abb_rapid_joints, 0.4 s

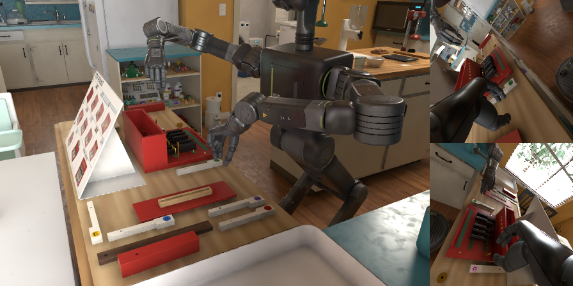R joints 143 80 -122 105 125 -74 -38, 397 -339 1073, 0 0 -100, 47 88 1, 22, tips 15 29 124, 23 66 126, 6 65 126, -10 40 66, -21 39 60. L joints 99 46 -99 118 100 -45 -32, 396 56 936, 19 -4 -98, 10 99 -2, 33, tips 15 -23 125, 24 -71 126, 7 -71 126, -10 -40 66, -21 -39 59. Torso joints 263. Base. Camera 940 802 1416, -52 -75 -42, -82 57 1
T_ROB_R: MoveAbsJ [142.7,79.7,-121.6,105.3,124.6,-74.0,-37.8], vmax, fine, tool0;
T_ROB_R: g_MoveTo 21.8;
T_ROB_R: Set_thumb [15.2,28.7,124.4];
T_ROB_R: Set_index [23.3,65.7,125.7];
T_ROB_R: Set_middle [6.0,65.3,125.5];
T_ROB_R: Set_ring [-9.6,40.2,65.8];
T_ROB_R: Set_little [-20.6,39.0,59.6];
T_ROB_L: MoveAbsJ [99.4,46.2,-99.2,118.1,100.1,-45.0,-32.1], vmax, fine, tool0;
T_ROB_L: g_MoveTo 33.3;
T_ROB_L: Set_thumb [15.3,-22.8,124.8];
T_ROB_L: Set_index [23.7,-71.0,125.6];
T_ROB_L: Set_middle [6.7,-71.2,125.8];
T_ROB_L: Set_ring [-10.0,-40.3,66.2];
T_ROB_L: Set_little [-21.0,-38.6,59.4];
Set_torso [262.7];
Set_base [0.0,0.0,0.0];

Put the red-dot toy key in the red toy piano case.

T_ROB_R: g_MoveTo 22.3;
T_ROB_R: Set_thumb [15.3,28.2,125.1];
T_ROB_R: Set_ring [-9.6,40.2,65.5];
T_ROB_R: Set_little [-21.1,38.9,60.0];
T_ROB_L: MoveAbsJ [95.5,62.7,-96.6,119.0,107.2,-49.4,-52.9], vmax, fine, tool0;
T_ROB_L: g_MoveTo 33.2;
T_ROB_L: Set_thumb [15.5,-22.6,124.8];
T_ROB_L: Set_index [23.7,-71.1,125.6];
T_ROB_L: Set_middle [6.7,-71.3,125.8];
T_ROB_L: Set_ring [-10.2,-40.7,66.0];
T_ROB_L: Set_little [-20.7,-38.6,59.3];
